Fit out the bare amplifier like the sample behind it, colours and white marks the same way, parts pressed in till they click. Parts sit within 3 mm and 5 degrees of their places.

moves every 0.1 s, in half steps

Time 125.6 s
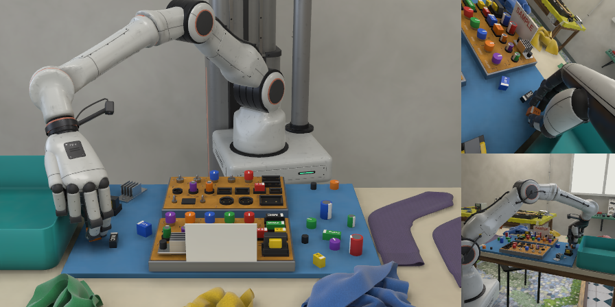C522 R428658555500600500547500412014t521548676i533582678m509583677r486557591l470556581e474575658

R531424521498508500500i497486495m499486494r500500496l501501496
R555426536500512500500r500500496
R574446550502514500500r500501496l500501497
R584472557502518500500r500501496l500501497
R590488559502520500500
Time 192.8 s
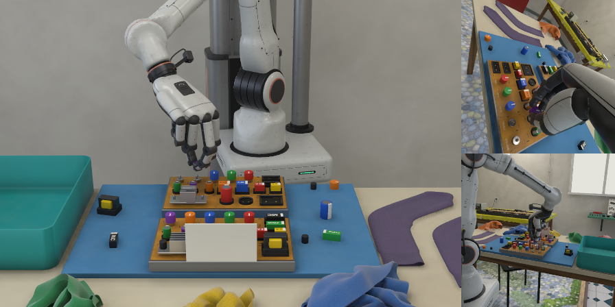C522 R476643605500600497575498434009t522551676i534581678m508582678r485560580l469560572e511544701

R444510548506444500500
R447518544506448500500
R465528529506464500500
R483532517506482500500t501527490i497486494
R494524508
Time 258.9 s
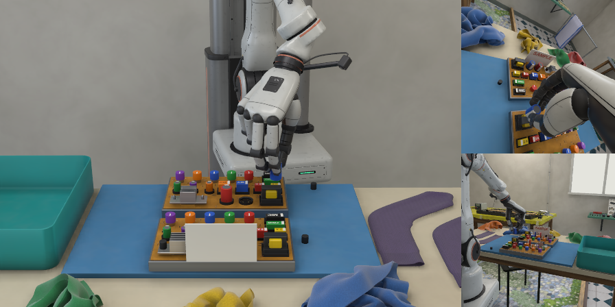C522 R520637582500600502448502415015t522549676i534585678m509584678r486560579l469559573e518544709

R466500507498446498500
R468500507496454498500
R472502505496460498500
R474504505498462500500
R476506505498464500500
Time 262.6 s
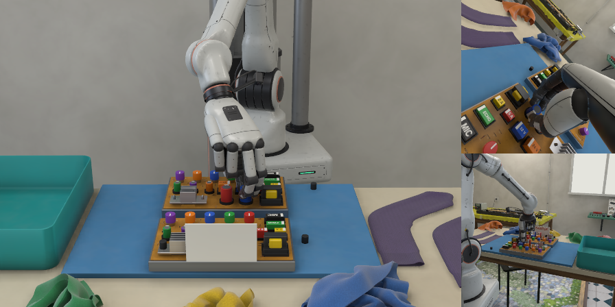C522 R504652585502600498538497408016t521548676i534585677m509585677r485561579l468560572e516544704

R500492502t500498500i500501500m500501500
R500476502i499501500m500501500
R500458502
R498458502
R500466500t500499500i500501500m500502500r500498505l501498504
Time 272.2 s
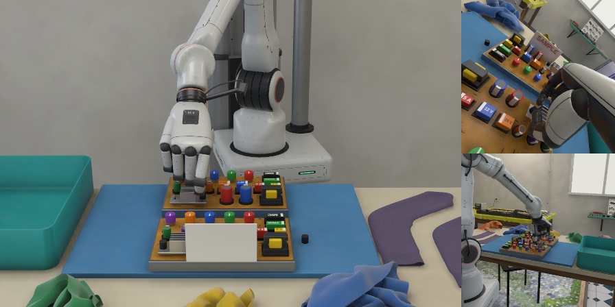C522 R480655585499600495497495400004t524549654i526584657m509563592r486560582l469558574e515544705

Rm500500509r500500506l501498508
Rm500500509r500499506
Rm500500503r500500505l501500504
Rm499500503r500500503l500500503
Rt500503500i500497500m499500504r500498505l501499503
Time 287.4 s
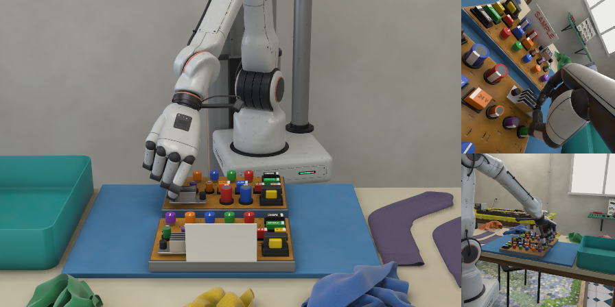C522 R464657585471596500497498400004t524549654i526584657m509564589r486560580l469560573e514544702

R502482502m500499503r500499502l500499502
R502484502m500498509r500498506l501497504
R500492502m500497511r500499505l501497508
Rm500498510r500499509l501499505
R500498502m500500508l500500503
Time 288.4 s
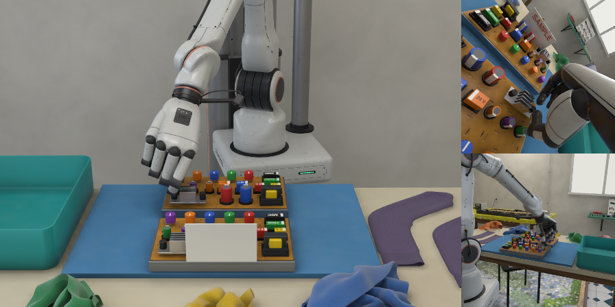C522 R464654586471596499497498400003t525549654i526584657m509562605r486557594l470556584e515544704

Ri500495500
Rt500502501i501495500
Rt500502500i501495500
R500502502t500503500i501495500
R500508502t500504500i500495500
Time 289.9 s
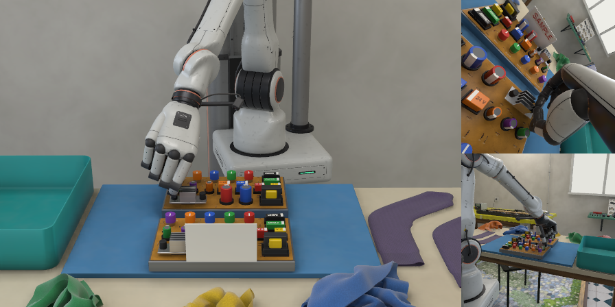C522 R464656585471596499497498400000t524556653i527574655m509561599r486557588l470556579e515544703

R500466504t499480504i497523502m500499505l500499505
R498442502t499482501i497520501r500500503
R496420508500500498500m499500503r500500503
R491404516500500496500t500496499m499501502
R481402529502500490500i500501500
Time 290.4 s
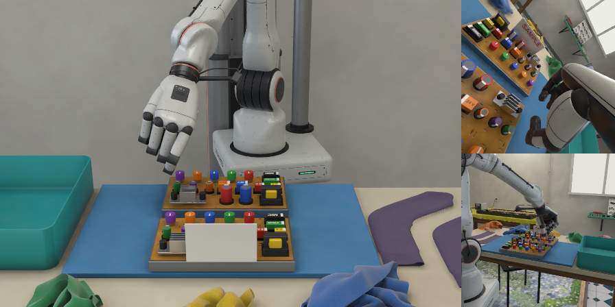C522 R463639587472596499497498400022t523536655i524597656m509561604r486557593l470555584e518544711

R469414543501500484500m500501501
R456442561501500480500
R448470574503500476500
R446486576503498474500
R452496568503498476500
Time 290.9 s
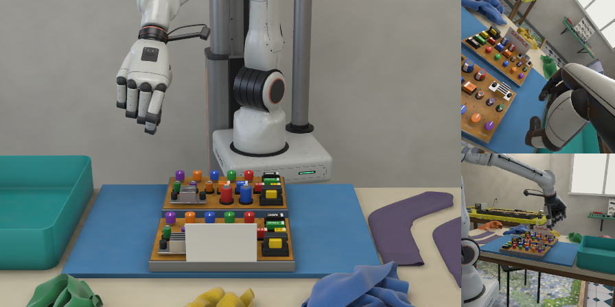C522 R453625604491600499498498400024t523535655i524598657m509562605r486557594l470555584e522544715

R464504551503500482500
R477508533504502490500
R489506516
R498502504502500498500
hold
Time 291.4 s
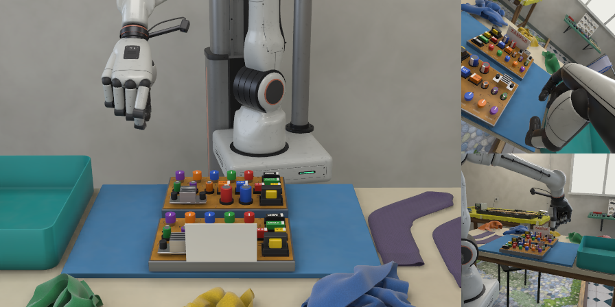C522 R448626612500600499497499400024t523535655i524598657m509562605r486557594l470555584e520544712

hold
hold
R500500502
hold
hold
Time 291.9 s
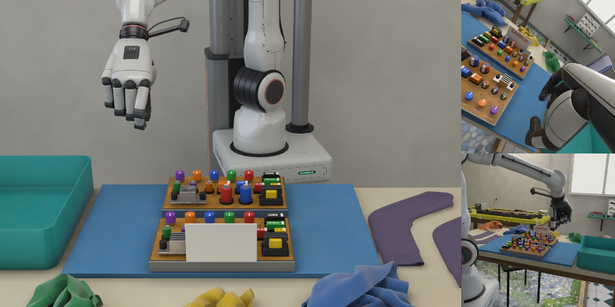C522 R448626612500600500497500400024t523535655i524598657m509562605r486557594l470555584e520544712

hold
hold
hold
hold
hold
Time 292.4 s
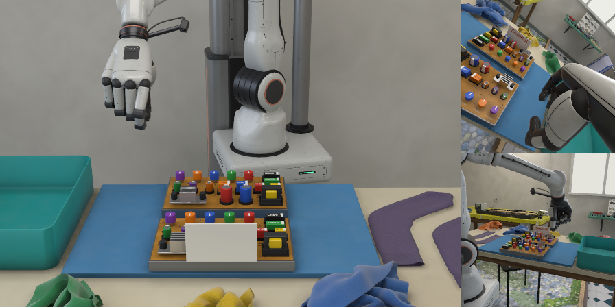C522 R448626612500600500497500400024t523535655i524598657m509562605r486557594l470555584e520544712

done
